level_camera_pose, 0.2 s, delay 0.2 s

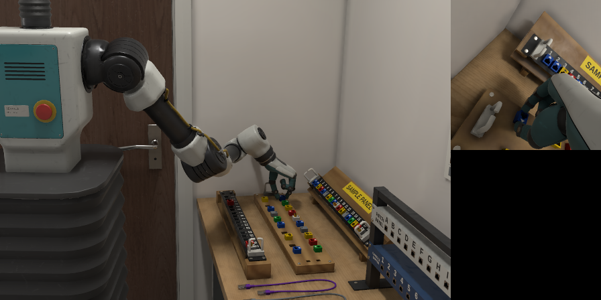R 188 633 1647, 0 100 0, 99 0 16, 5, tips 15 33 124, 15 62 125, 6 44 70, -10 40 61, -21 40 56. Base. Camera 677, 0 28 96, 100 -1 0
R547658662500600500599500516005t500500500i500500500m500500500r500500500l500500500 B500500500

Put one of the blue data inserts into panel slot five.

R545650660495600493596506526000t501510497i501491498m500500496r500500497l500501497
